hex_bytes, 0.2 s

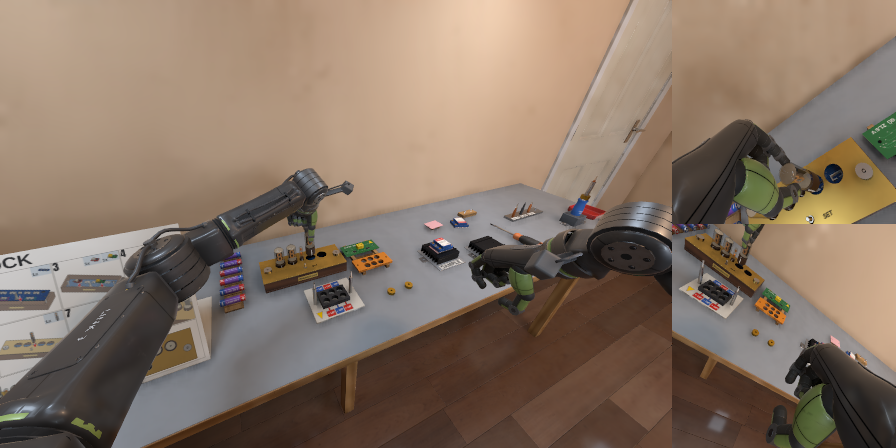R 289 351 315, 1 100 -1, -31 1 95, 17, tips 17 24 106, 17 70 108, 6 44 74, -10 41 66, -22 39 60. L -83 400 602, 0 100 2, 38 2 -92, 13, tips 16 -26 124, 16 -64 126, 6 -45 62, -10 -43 56, -22 -42 51. Base. Camera 1328, 0 52 85, 100 0 0

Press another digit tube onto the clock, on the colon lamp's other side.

800800800800800800D118008008008008008008008008008008008008008008008067F88667E47F281CFFF800800800800800800800800800800800800800800800800800800
